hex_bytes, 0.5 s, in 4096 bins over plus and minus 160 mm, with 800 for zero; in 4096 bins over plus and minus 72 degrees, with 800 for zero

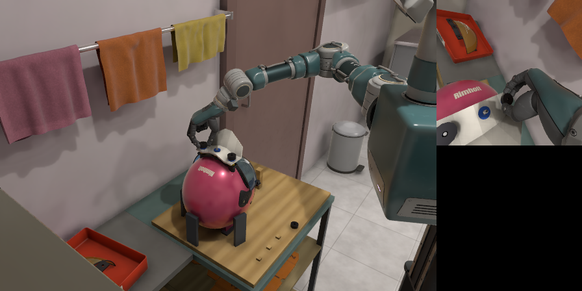R -47 557 990, -1 100 0, -100 -1 0, 18, tips 13 32 123, 24 64 125, 6 66 125, -10 43 56, -22 42 51. Base. Camera 1639, 0 50 87, 100 0 0

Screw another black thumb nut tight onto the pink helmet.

8058047FC7FA8028E5F628107FD7FA800800800800800800800800800800800800800800800
